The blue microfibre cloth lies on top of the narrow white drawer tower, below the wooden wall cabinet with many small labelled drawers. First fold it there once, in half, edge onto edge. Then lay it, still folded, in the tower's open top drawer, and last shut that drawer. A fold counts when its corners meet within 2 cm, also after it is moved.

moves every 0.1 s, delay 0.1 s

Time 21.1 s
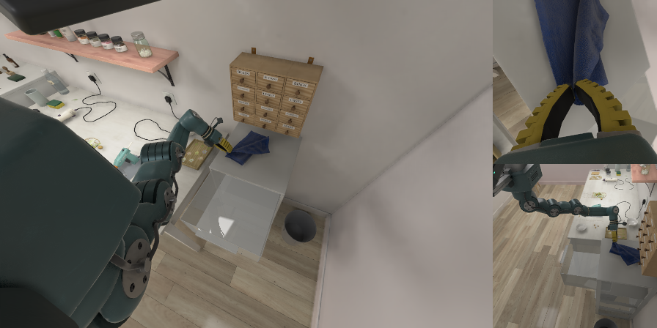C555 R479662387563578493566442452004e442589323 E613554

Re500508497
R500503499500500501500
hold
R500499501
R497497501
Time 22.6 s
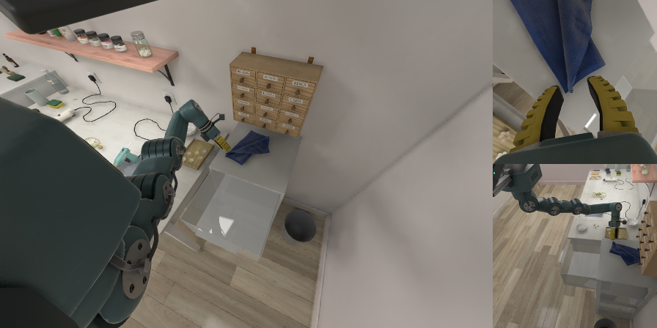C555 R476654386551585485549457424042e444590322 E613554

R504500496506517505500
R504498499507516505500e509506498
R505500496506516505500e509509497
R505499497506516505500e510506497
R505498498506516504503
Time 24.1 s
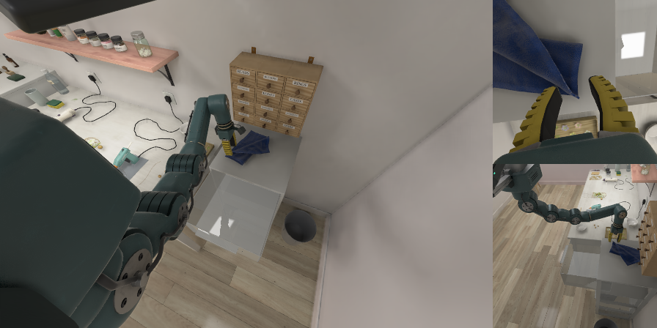C555 R483652382512599488472492404046e457599317 E613554

R505499498506516504500
R505499498506516504500
R504498498506514504500
R503499498504511503503
R502500499503508502500
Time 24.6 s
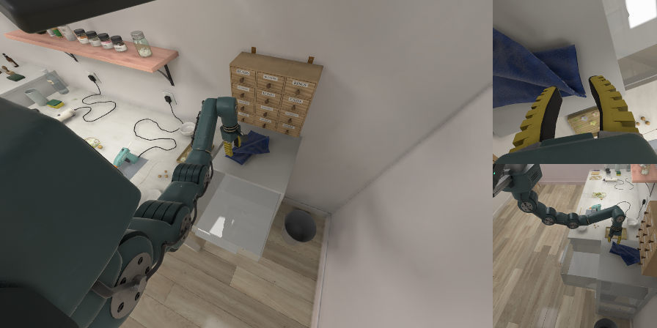C555 R486651381502600498446499416046e461604312 E613554

R502500500502505502500
hold
hold
hold
hold
hold
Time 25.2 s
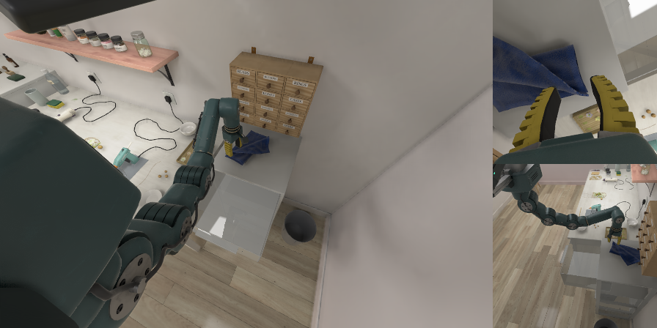C555 R486651380500600500441500419050e462605311 E613554

hold
R500503496500499499497
R500507493501498499500
R499512488502497499500
R499515486502496499500
R499518487501496499500
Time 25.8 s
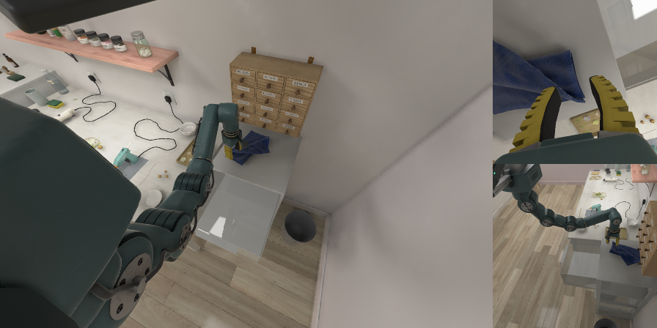C555 R486655377501600502444503417048e461609307 E613554

R500518493
R502515501
R504511506
R506506510
R507503511
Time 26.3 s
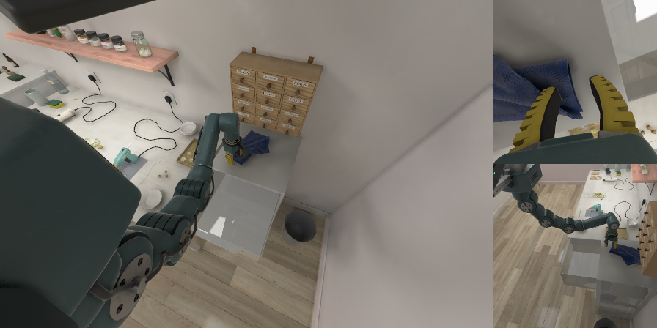C555 R487663376502600502447503416048e461612304 E613554

R506504510
R504507507
R502510503
R501510501
R501509500
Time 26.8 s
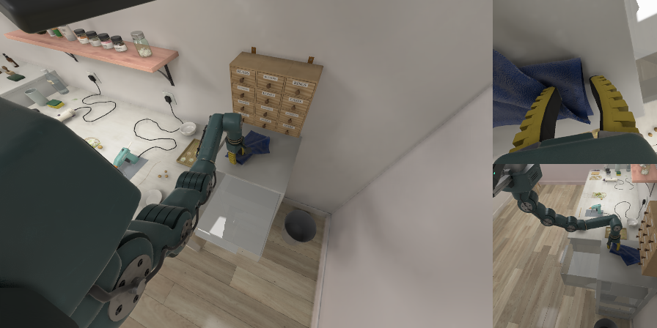C555 R489667380502600503447503416047e463609308 E613554

R500509500
R500508498
R499507497499499500460
R499507497
hold
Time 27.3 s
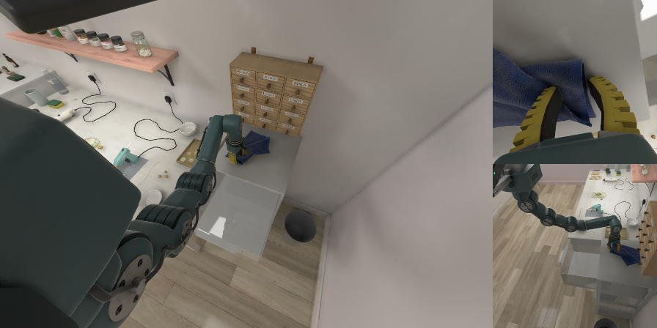C555 R490668381503600505447506415035e462609308 E613554

R498508495498500501500
hold
hold
R498506495
R498502495
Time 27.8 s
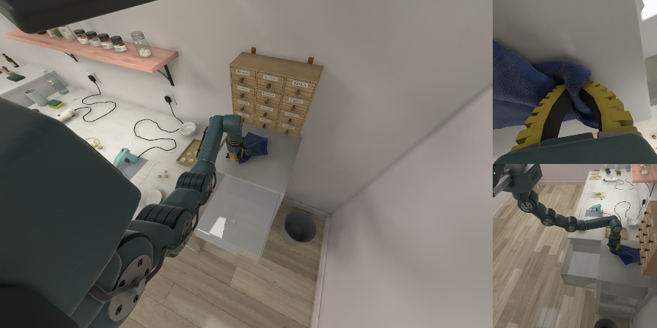C555 R490668381503600505447505415008e463609308 E613554

R499496496498500501497
R501486500
R502477503
R502478504
R501486502
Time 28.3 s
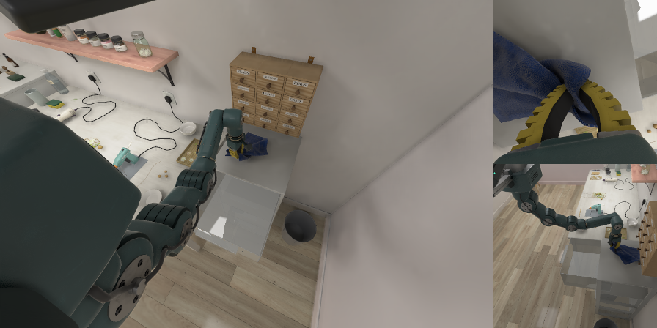C555 R490660381502600503447504415005e463607309 E613554

R501493500
hold
R500500500
hold
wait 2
R498495501500498500500
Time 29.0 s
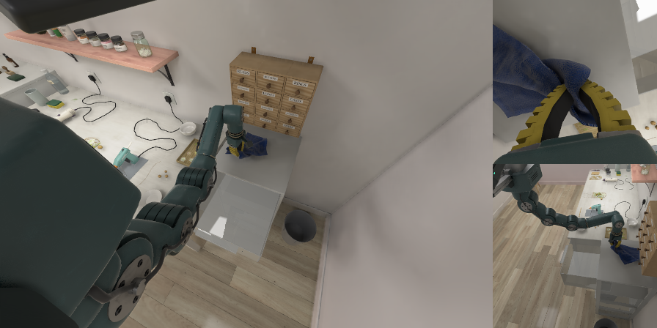C555 R491658381502600503447503415005e463606310 E613554

R496489501500496500500
R492479503499493500500
R488472504498490501500
R485464506498487501505
R483462506498485501500
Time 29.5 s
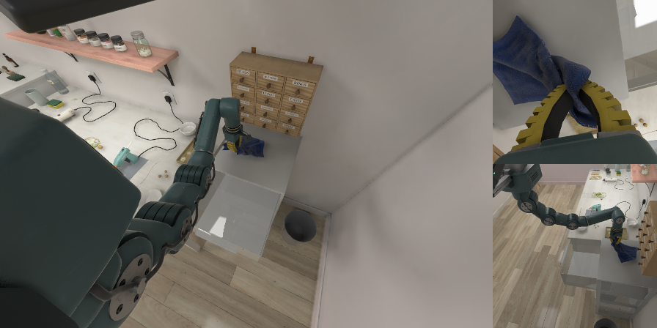C555 R487650383501600502456502410004e462604312 E613554

R484465505499484501500
R485470505499484500497
R486474504499483500500
R486475505499482500500
R486475505500482500505
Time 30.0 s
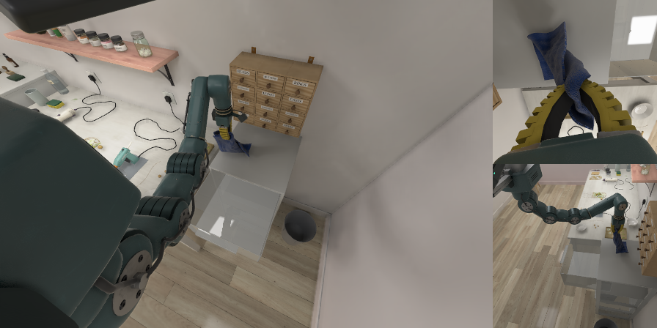C555 R478631386501600500488500401003e458594317 E613554

R485475505500482501500
R486475505499482501500
R486475505499482500500
R485477505500482500500
R485481505500482500500
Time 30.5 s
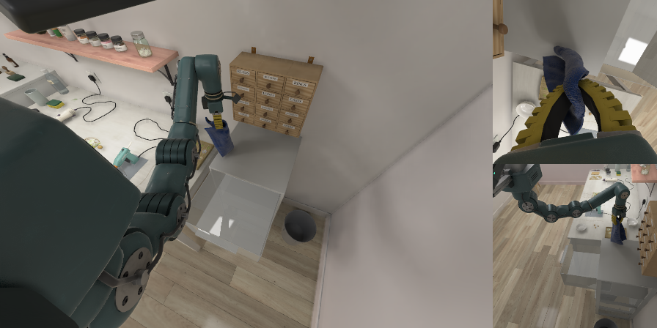C555 R470617388500600500523500403006e454582319 E613554

R485486505500481500500
R485491505500481500500
R486496504500482500500
R487501504500482500500
R488505505500482501500
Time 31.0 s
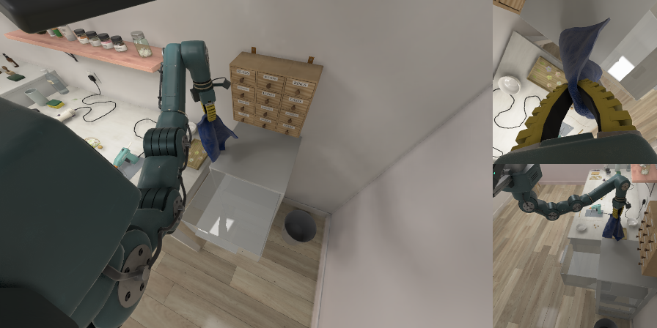C555 R462611391501600500555500416006e450577321 E613554

R487508505500482501500
R488511504500482500500
R487513504501482500500
R487515505501482500500
R488514504500483500500
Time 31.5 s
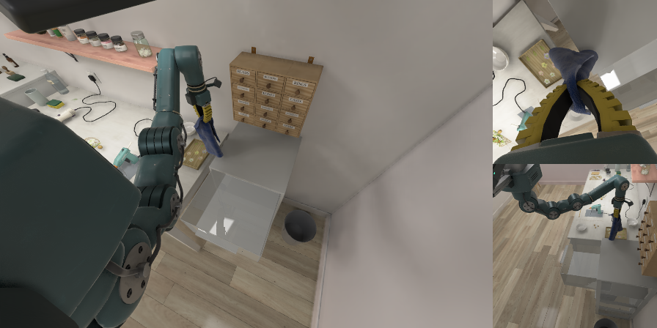C555 R456616393500600500578500437006e448578321 E613554

R490512504500485500500
R491510503500487500500
R493507502500491500500
R496504501500495500500
R499502501501498500500
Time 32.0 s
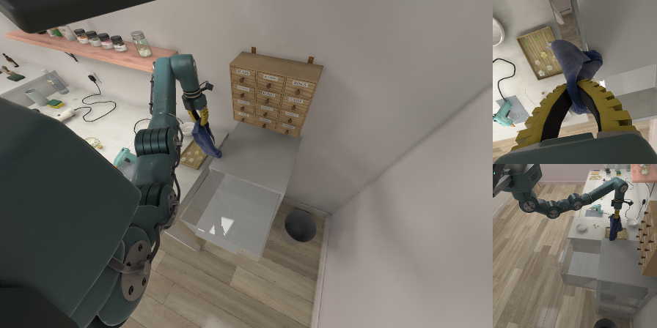C555 R450623395500600500592500461006e445579322 E613554

hold
Re500480498
hold
hold
hold
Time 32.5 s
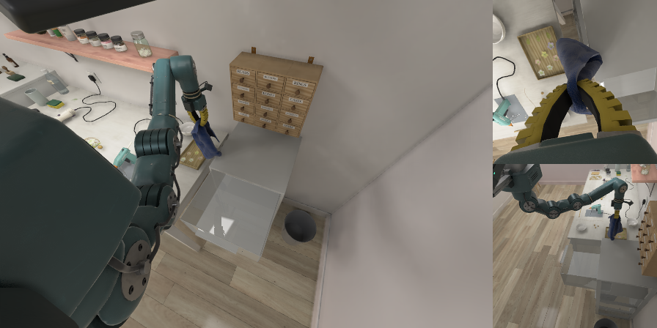C555 R450623395500600501592500462006e445579322 E613554

hold
hold
hold
hold
hold
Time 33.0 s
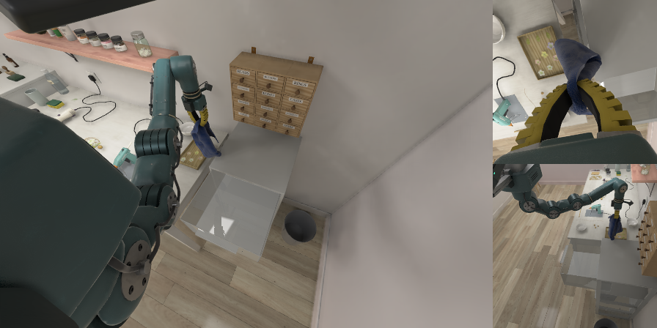C555 R450623395500600501592500461006e445579322 E613554

hold
hold
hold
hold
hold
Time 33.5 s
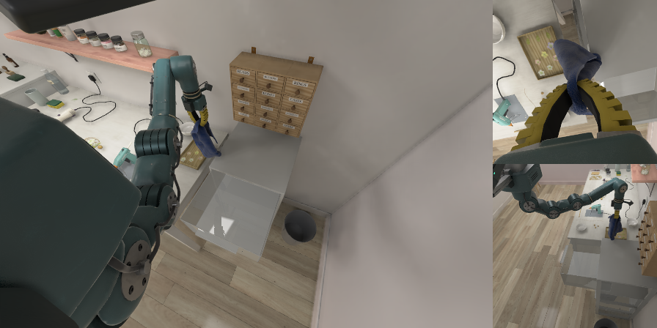C555 R450623395500600500592500461006e445579322 E613554

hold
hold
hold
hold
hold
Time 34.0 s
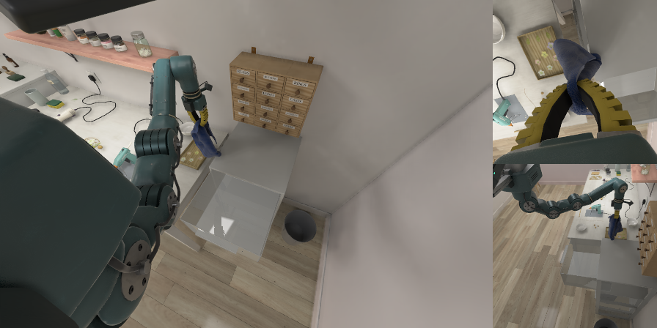C555 R450623395500600500592500461006e445579322 E613554

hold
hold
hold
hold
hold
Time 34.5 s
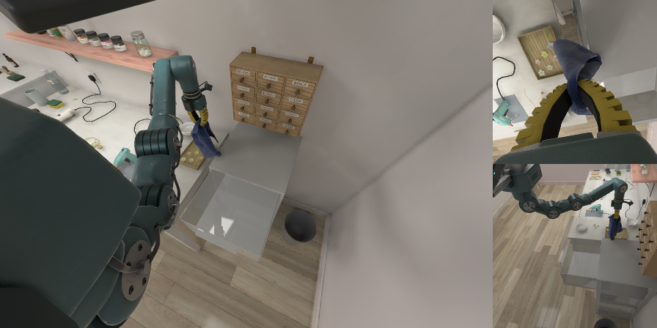C555 R450623395500600500592500461006e445579322 E613554

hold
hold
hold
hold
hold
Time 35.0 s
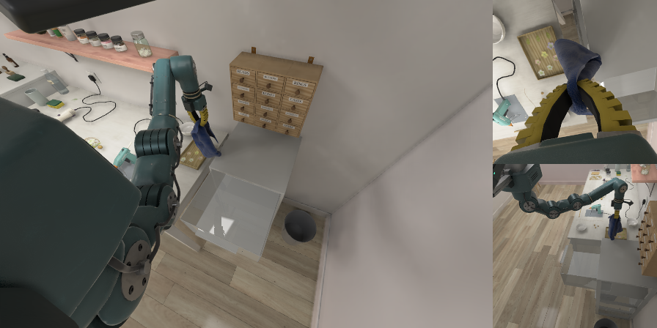C555 R450623395500600500592500461006e445579322 E613554

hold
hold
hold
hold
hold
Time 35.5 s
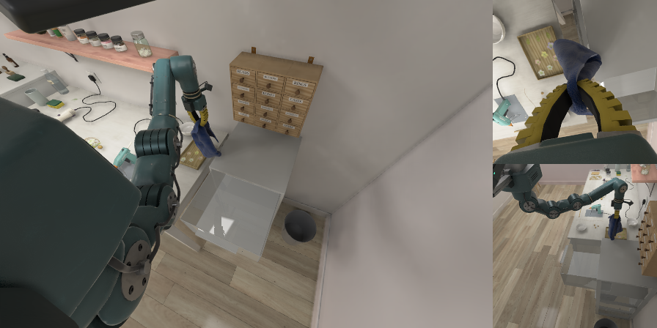C555 R450623395500600500592500461006e445579322 E613554

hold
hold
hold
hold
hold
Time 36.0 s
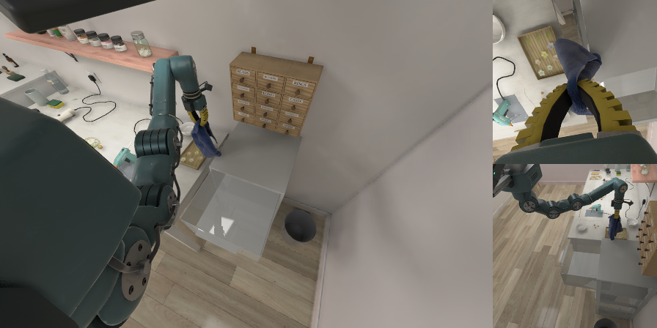C555 R450623395500600500592500461006e445579322 E613554

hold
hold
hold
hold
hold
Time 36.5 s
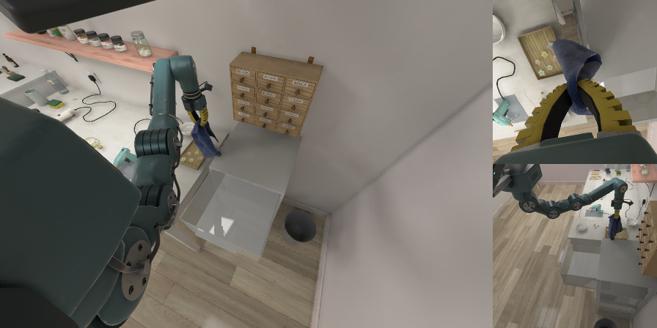C555 R450623395500600500592500461006e445579322 E613554

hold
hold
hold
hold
R500495500
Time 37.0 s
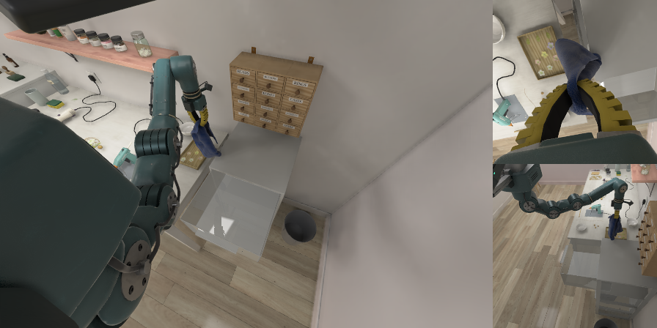C555 R450623395500600500592500461006e445579322 E613554

R499489500
R498479501
R498472501
R498468501
R498470501499500500500
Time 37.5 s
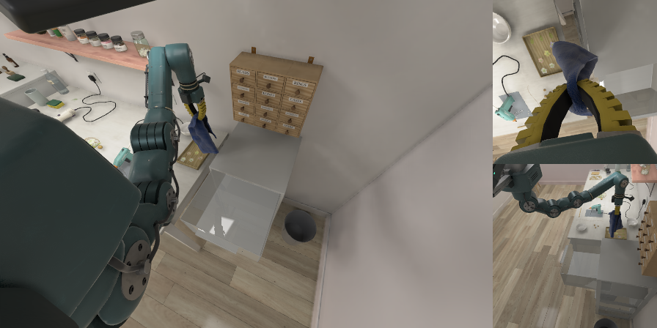C555 R450613395500600501592500461006e445575323 E613554

R499477501
R499485500
R499494499
hold
hold
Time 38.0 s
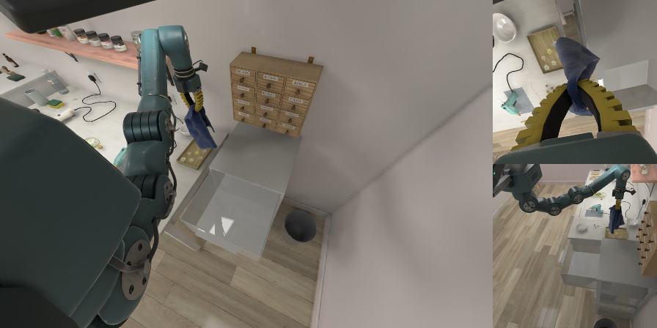C555 R449604396500600500592500461006e444568324 E613554

hold
hold
hold
hold
hold
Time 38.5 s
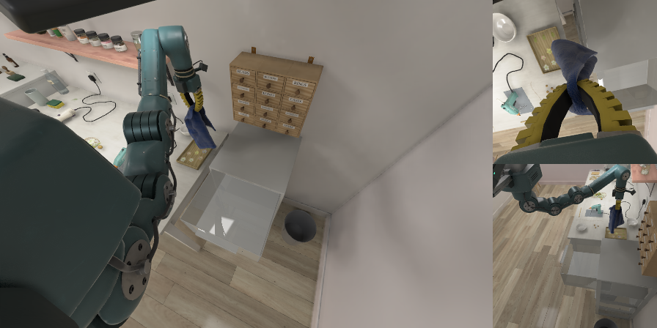C555 R449604396500600500592500461006e444568324 E613554

hold
hold
hold
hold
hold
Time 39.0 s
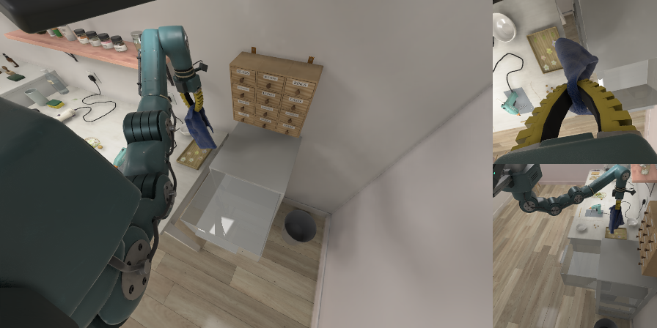C555 R449604396500600500592500461006e444568324 E613554

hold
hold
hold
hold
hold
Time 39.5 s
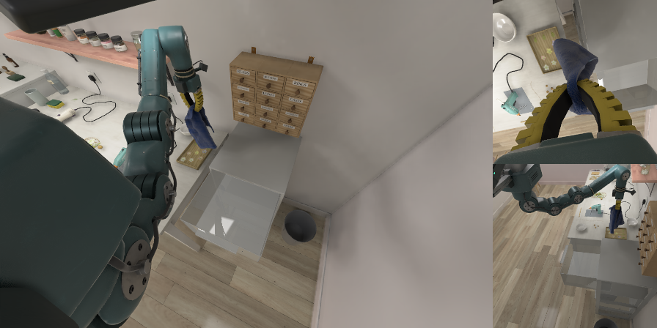C555 R449604396500600500592500461006e444568324 E613554

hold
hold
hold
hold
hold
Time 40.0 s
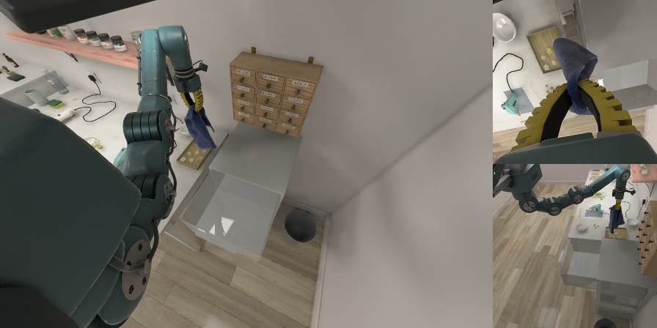C555 R449604396500600500592500461006e444568324 E613554

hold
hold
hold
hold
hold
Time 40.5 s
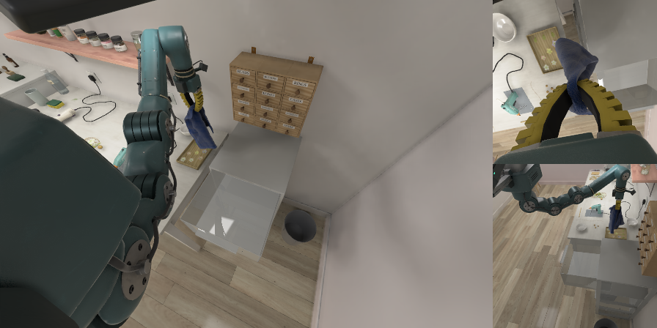C555 R449604396500600500592500461006e444568324 E613554

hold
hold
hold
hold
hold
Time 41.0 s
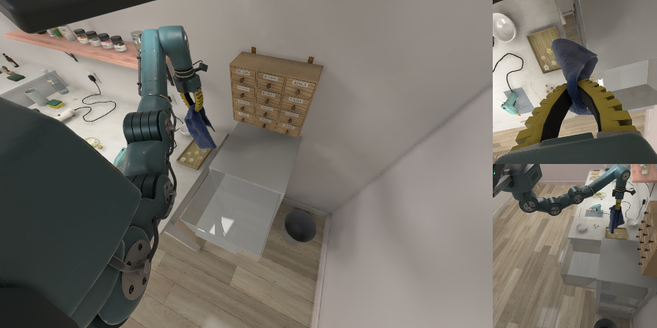C555 R449604396500600500592500461006e444568324 E613554

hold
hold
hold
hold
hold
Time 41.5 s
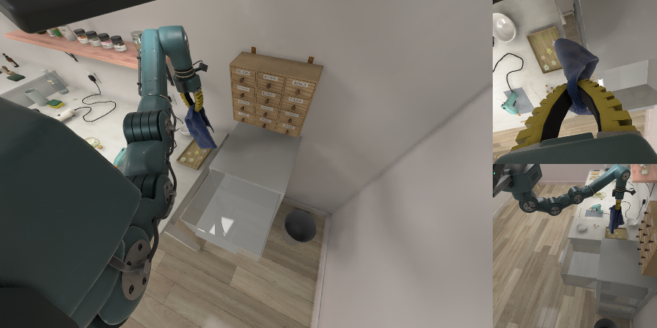C555 R449604396500600500592500461006e444568324 E613554

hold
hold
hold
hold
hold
R501501500500497500500
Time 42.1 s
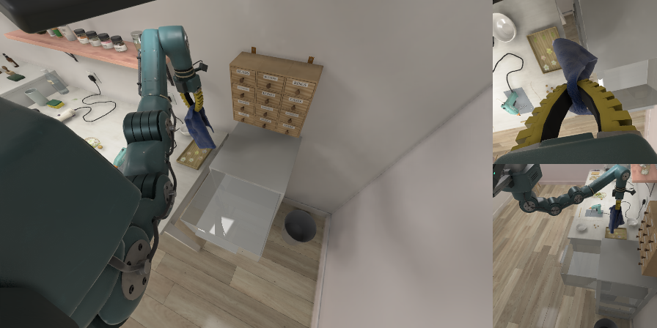C555 R449604396500600500592500461006e444568324 E613554

R501504500500494500500
R501507499500489500500
R501510498500485500500
R501511499500483500500
R501512499500482500500
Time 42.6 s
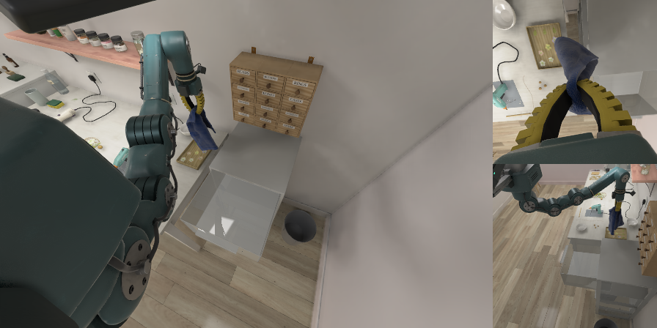C555 R450609395500600500598500483006e444571323 E613554

R501512498500482500500
R502513498500482500500
R502512498500481500500
R502511498500481500500
R502511498500482500500
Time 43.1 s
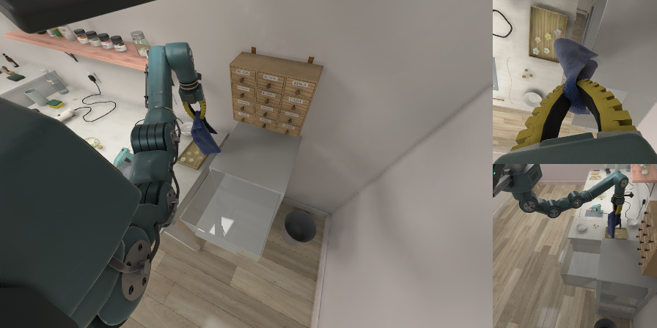C555 R450614394500600500599500515006e445575322 E613554

R504511498500482500500
R505510498500482500500
R507510496500484500500
R514511493501490501500
R523513490
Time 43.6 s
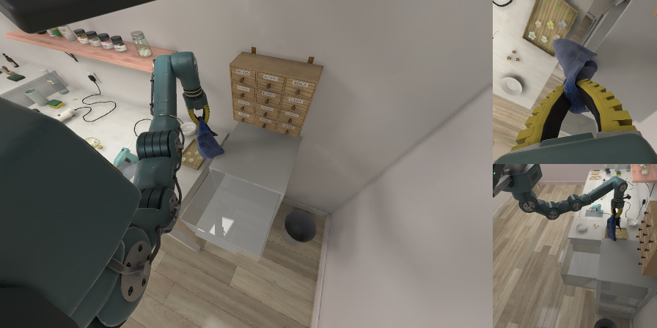C555 R453620392500600500589500545006e446580321 E613554

R529513488500500501500
R529510488500500501500
R530509487500500501500
R530509487500500501500
R530510488500500501500
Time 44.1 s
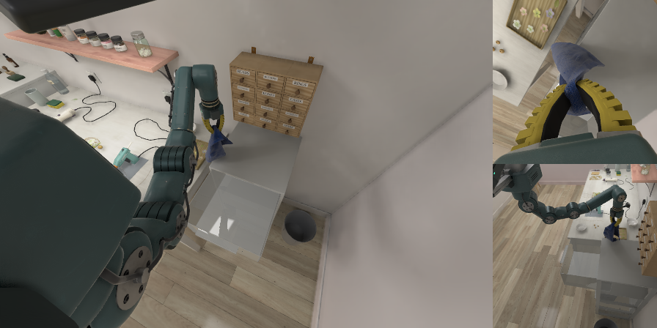C555 R470627385497600501589502546006e456590314 E613554

R529510488501500501500
R529511488501501501500
R529512488500501501500
R529513488500504502500
R530515488500508502500
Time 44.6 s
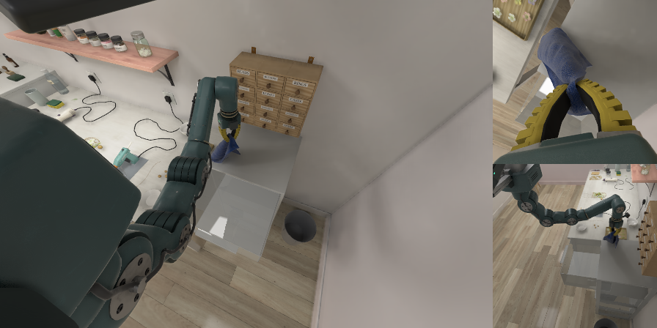C555 R485632379495600502589503545006e462594311 E613554

R530517488500509502500
R529517489500509502500
R528518488500509502500
R528518488500509502500
R528518488500509502500
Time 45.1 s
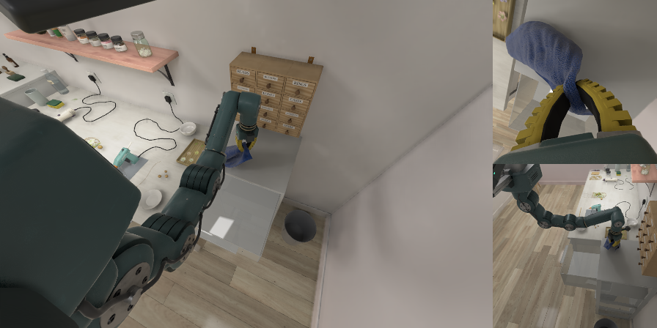C555 R502643372491599504596508528006e471599306 E613554

R528518488500509502500
R528519488500509502500
R528518489500509501500
R525517490500510501500
R522516491499511502500
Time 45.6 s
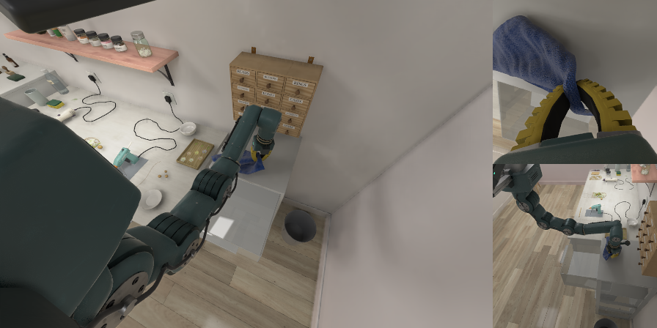C555 R516652366488599505599511512006e478601303 E613554

R520515492499512502500
R519514493499513502500
R517515493499513502500
R516515493499513502500
R513512494499511501500
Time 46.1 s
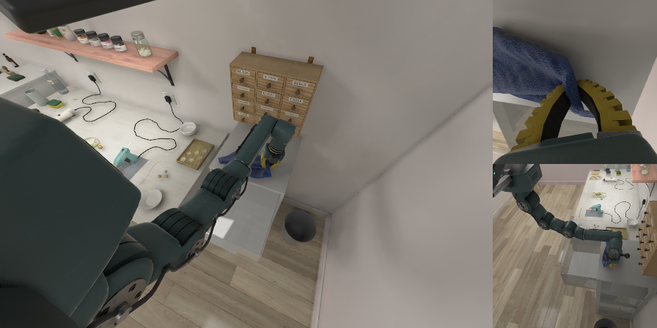C555 R526660362485599506598516489006e484600303 E613554

R510508496499508501500
R505505498
R502501500500502500500
hold
hold
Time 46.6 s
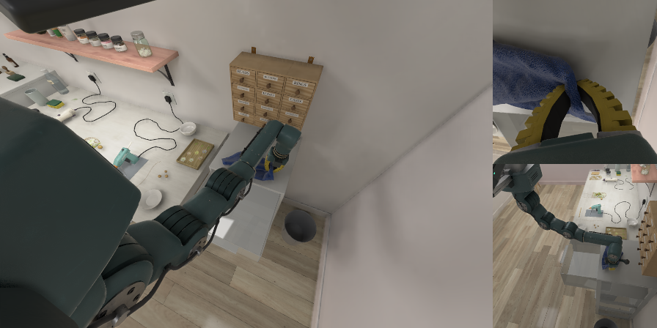C555 R530663360484598507596517478006e487600303 E613554

R500500500
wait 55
R503501499
R506502499
R510503498
R512504497
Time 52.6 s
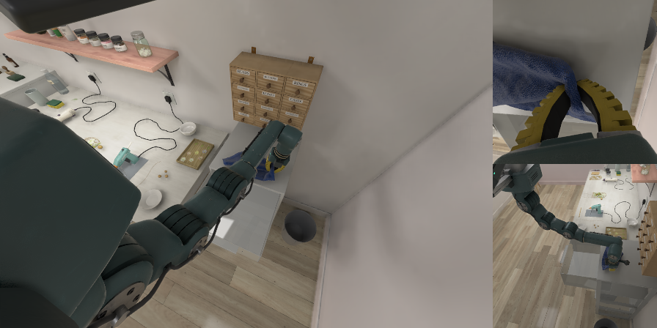C555 R531664360484598507596517478006e488599303 E613554

R511503497
R508502498500500500522
R504501499
hold
hold
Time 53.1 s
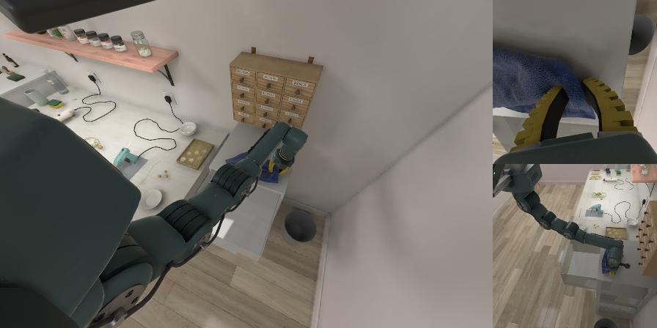C555 R536665359484598507596517478029e491597304 E613554

hold
R501495500
R501489500500500499509
R502480499
R499474500500500500508
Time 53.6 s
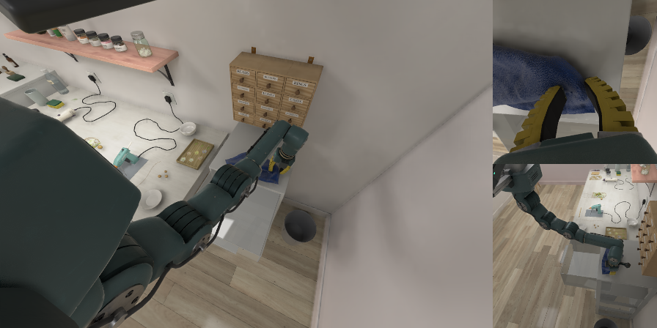C555 R536660359485599507596516478039e491597304 E613554

R492474503499505499500
R481478506498510497500
R470482509496514496500
R465483512496516495500
R462484513496517495500
